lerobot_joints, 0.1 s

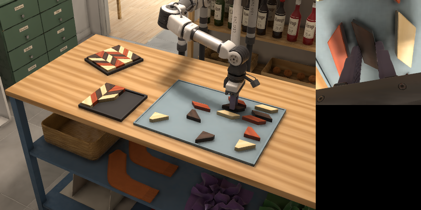R joints 0 95 -100 83 -83 81 -12, 688 378 35, 0 0 -100, 100 5 0, 23. Torso joints 625. Base. Camera 2057 846 1009, -71 -43 -56, -51 86 -2
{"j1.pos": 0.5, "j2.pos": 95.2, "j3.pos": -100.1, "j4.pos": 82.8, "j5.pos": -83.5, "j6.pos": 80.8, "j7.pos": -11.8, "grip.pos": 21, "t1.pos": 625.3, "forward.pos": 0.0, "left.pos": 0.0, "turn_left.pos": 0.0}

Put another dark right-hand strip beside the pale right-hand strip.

{"j1.pos": 0.6, "j2.pos": 95.9, "j3.pos": -99.5, "j4.pos": 82.9, "j5.pos": -82.9, "j6.pos": 81.5, "j7.pos": -11.6, "grip.pos": 12, "t1.pos": 625.3, "forward.pos": 0.0, "left.pos": 0.0, "turn_left.pos": 0.0}
